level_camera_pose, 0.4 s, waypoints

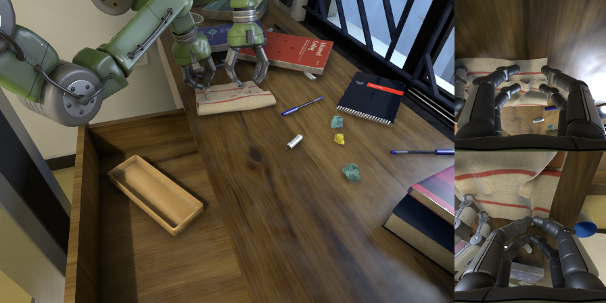R -69 430 746, 18 93 31, -94 26 -22, 0, tips 18 -4 148, 18 11 148, -18 5 149, -18 -6 148. L 56 430 745, 7 97 -25, 98 -1 22, 34, tips 18 25 147, 18 -25 147, -18 -25 147, -18 25 147. Base. Camera 1256, 0 69 72, 100 0 0
R483607436518593531406526478000t500500500i500500500m500500500r500500500 L514608436507597475598499522034t500500500i500500500m500500500r500500500 B500500500

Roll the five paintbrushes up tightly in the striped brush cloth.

Rt500507497i500489496m500489495r500512495 L513609436506596474598500522034
